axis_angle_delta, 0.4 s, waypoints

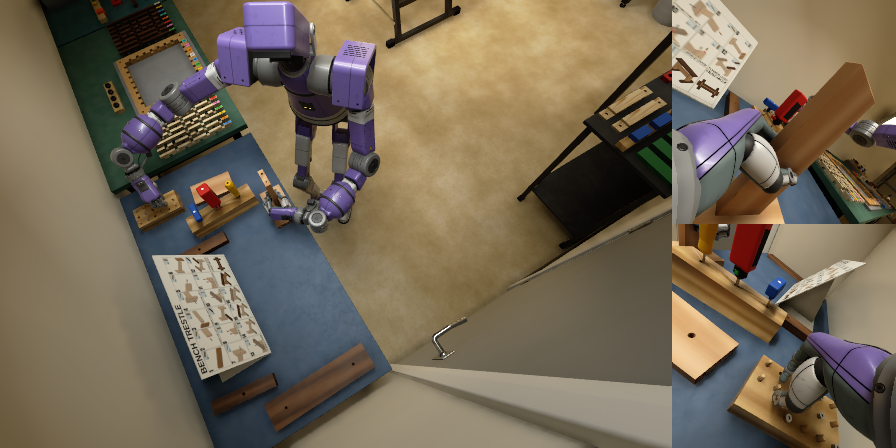R 480 -501 869, 0 0 -100, 71 71 0, 7, tips 15 31 124, 15 62 126, 6 43 74, -10 40 66. L 376 -69 915, -69 -70 -16, -69 71 -12, 13, tips 15 -24 124, 21 -52 126, 4 -51 125, -13 -49 119. Base. Camera 864 396 2111, -34 -15 -93, -25 97 -6

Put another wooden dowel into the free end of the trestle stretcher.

right position: 0.0 0.1 -0.7; rotation: -0.75 0.57 0.34 0.1; gripper: 0.7; index: 0.0 0.0 0.0; middle: 0.0 0.0 0.0; ring: 0.0 0.0 0.0
left position: 0.0 0.0 -0.3; rotation: 0.40 -0.90 -0.16 0.1; gripper: 0.0; thumb: 0.3 -5.4 -2.9; index: -0.4 3.6 -2.3; middle: 0.1 1.0 -0.5; ring: 0.2 0.7 -0.3
